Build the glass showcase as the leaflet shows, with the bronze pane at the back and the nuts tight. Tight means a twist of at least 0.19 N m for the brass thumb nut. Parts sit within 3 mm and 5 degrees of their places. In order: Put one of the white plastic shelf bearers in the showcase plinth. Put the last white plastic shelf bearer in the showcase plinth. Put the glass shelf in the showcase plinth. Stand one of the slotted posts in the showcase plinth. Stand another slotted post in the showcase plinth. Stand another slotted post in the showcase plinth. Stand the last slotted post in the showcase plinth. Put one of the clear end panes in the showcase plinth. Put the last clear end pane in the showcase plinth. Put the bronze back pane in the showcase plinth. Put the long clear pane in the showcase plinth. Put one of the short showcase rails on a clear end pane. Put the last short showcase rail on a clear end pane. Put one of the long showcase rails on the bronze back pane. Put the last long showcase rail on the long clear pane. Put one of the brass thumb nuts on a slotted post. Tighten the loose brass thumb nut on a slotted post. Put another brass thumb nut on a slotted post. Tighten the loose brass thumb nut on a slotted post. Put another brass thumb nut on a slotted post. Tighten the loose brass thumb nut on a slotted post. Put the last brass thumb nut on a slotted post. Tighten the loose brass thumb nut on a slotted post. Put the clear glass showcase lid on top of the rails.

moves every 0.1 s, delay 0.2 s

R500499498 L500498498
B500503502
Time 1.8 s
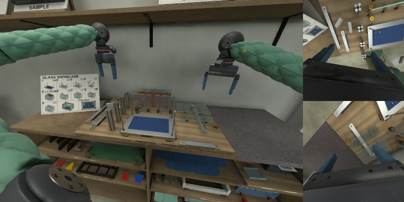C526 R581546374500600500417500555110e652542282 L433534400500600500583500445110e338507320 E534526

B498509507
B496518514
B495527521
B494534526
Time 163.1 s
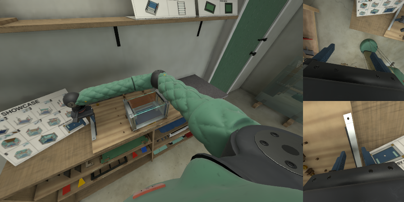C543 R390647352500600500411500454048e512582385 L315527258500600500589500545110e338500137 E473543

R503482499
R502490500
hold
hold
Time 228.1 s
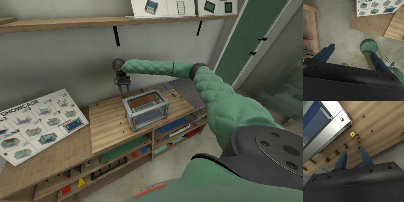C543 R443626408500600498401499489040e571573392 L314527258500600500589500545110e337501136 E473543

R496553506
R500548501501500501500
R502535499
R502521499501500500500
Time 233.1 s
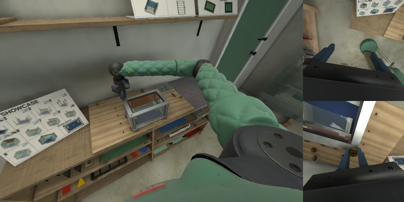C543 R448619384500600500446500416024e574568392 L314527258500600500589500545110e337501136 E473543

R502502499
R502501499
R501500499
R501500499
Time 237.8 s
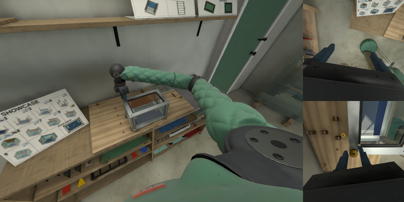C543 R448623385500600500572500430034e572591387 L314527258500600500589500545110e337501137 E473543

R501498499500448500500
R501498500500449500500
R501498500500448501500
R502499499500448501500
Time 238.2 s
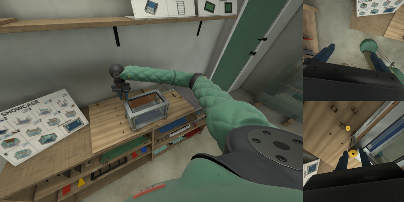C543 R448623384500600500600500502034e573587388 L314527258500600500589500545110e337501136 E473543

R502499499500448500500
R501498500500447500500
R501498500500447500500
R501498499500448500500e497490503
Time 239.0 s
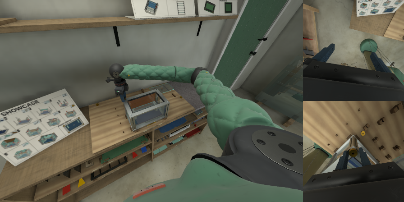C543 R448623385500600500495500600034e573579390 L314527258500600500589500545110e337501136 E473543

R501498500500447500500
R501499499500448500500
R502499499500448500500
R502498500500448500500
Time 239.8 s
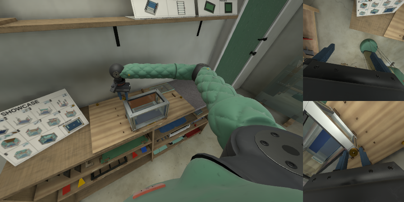C543 R448622385500600500400500493034e574573391 L314527258500600500589500545110e337501136 E473543

R502498500500448500500
R502499499500448500500
R501499499500452500500
R501498499500470500500
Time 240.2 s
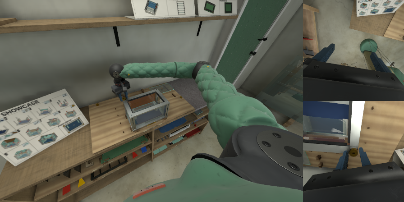C543 R448622385500600500437500422034e574570392 L314527258500600500589500545110e337501136 E473543

hold
R502499500
hold
hold
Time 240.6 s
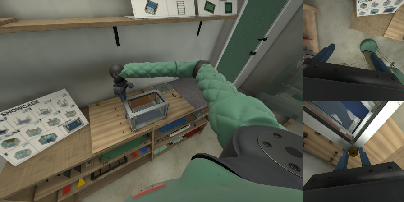C543 R448622384500600500479500402034e574569392 L314527258500600500589500545110e337501136 E473543

hold
R501499499500523501466
R501499499500546501500e496505500
R502499499500554500500
R502498500500554500500
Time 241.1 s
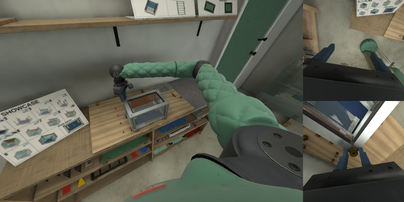C543 R448623384500600500465500406034e574570392 L314527258500600500589500545110e337501136 E473543

R501498500500555500500
R501498500500555500500
R501498500500554500500e495506500
R502498500500554500500
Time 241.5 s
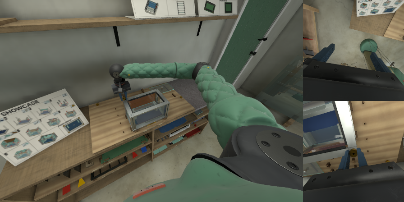C543 R448623384500600500407500463022e574572391 L314527258500600500589500545110e337501136 E473543

R502498500500554500500
R502498500500555500500
R502498500500556500500
R502498500500554500500
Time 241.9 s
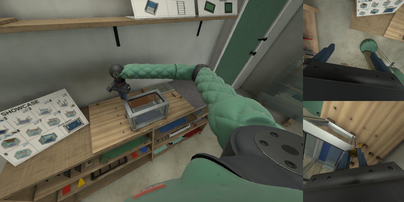C543 R448623384500600500410500543022e574575391 L314527258500600500589500545110e337501136 E473543

R502498500500554500500e495505500
R502498500500555500500
R502498500500555500500
R502498500500555500500
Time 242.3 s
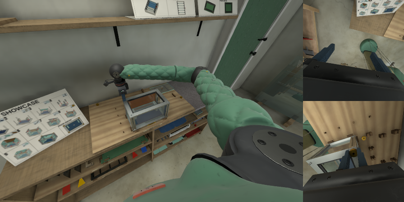C543 R448623384500600500471500596022e574578390 L314527258500600500589500545110e337501136 E473543

R502498499500555500500
R502498499500554500500
R502498499500555500500
R502498499500554500500
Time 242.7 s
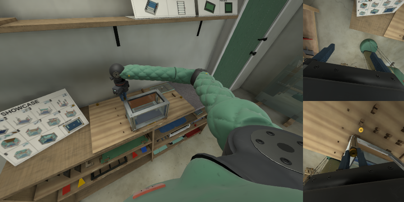C543 R448623384500600500552500585022e574582389 L315527258500600500589500545110e337501136 E473543

R502498499500555500500
R502498499500555500500e494508499
R502498499500554500500
R502498499500556500500
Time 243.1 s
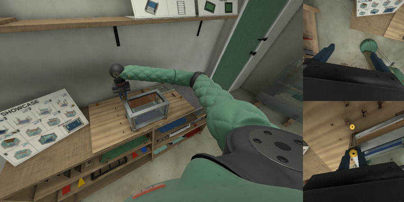C543 R448623384500600500598500518022e573586388 L315527258500600500589500545110e337501136 E473543

R502498499500555500500
R501498499500553500500
R501498499500541500500
R501498499500525501514
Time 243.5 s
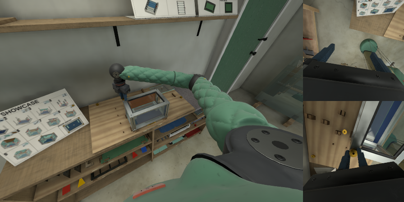C543 R448623384500600500580500440022e572590387 L314527258500600500589500545110e337501136 E473543

R501498499500493500512
R501498499500463500500
R501499500500449500500
R502500500500447500500
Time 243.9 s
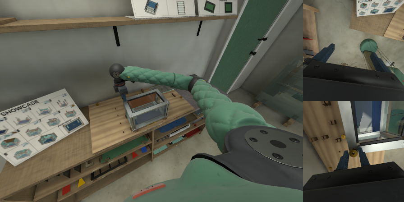C543 R448622384500600500557500418037e572592387 L314527258500600500589500545110e337501136 E473543

R502499500500447500500
R502498499500447501500e499489503
R502498499500447501500
R502498500500447500500
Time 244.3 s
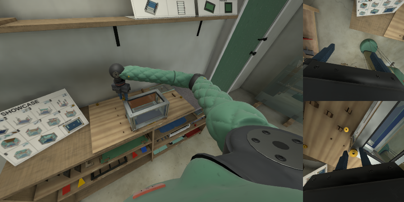C543 R448623384500600500598500481034e572588388 L314527258500600500589500545110e337501137 E473543

R501499499500448500500
R501498499500447500500
R501499500500447500500
R501499500500447500500
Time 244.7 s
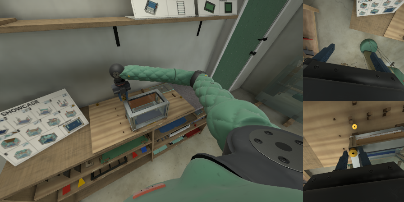C543 R448623384500600500582500558034e573584389 L314527258500600500589500545110e337501136 E473543

R501498499500447501500
R502498499500447501500e498492502
R502499499500448500500
R501499499500448500500
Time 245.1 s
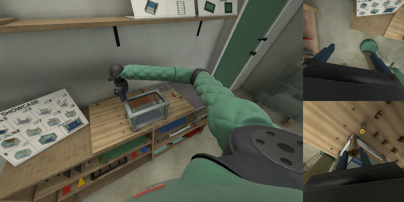C543 R448623384500600500515500599034e573580390 L314527258500600500589500545110e337501136 E473543

R501499500500448500500
R502498500500448500500
R502498500500447500500
R502499500500448500500
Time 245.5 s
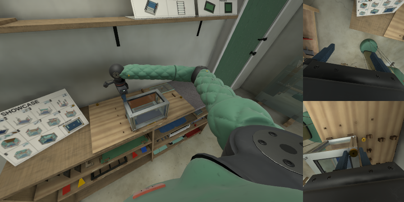C543 R447623384500600500440500580034e574577391 L314527258500600500589500545110e337501136 E473543

R501499500500447500500e496493502
R501498499500448501500
R502498499500447500500
R502499499500448500500
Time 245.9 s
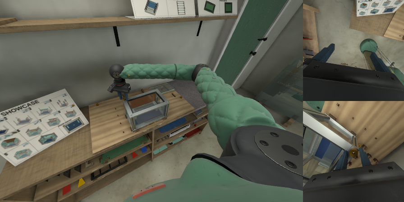C543 R448623384500600500401500513034e574574391 L314527258500600500589500545110e337501136 E473543

R501498500500448500500
R501499500500448500500
R501499499500447500500
R502499499500450500500e496493502
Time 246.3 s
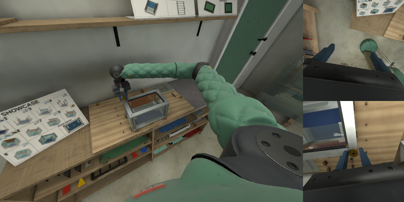C543 R448623384500600500422500437034e574571391 L314527258500600500589500545110e337501136 E473543

R502498500500470500500
hold
hold
hold
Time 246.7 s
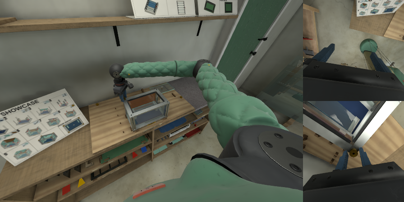C543 R448622384500600500477500403034e574568392 L314527258500600500589500545110e337501136 E473543

R501499499500523500466
R501499499500546500500
R502499499500555500500
R502499500500556500500
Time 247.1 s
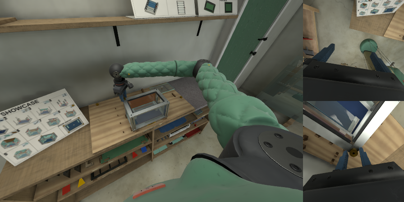C543 R448622384500600500465500406034e574568392 L314527258500600500589500545110e337501136 E473543

R502499500500555500500
R502499499500554500500
R502499499500555500500
R502499499500554500500e495504500
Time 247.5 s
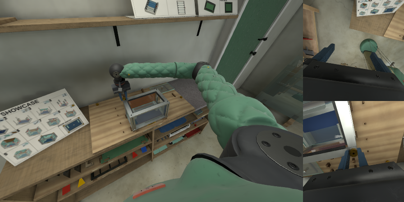C543 R448622384500600500407500463024e574572391 L314527258500600500589500545110e337501136 E473543

R502499499500555500500
R502499499500555500500
R502499500500554500500
R501499500500555500500
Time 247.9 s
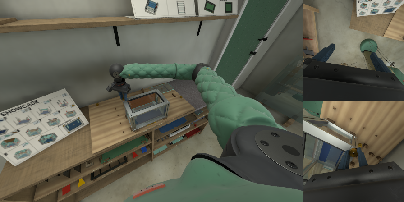C543 R448623384500600500410500544024e574574391 L314527258500600500589500545110e337501136 E473543

R501499500500555500500
R501499500500555500500
R502499500500555500500
R502499500500555500500
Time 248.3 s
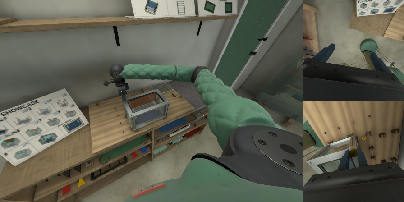C543 R448623384500600500472500596024e574578390 L314527258500600500589500545110e337501137 E473543

R502499500500555500500
R501499500500554500500e494508499
R501499500500554500500
R501499500500555500500
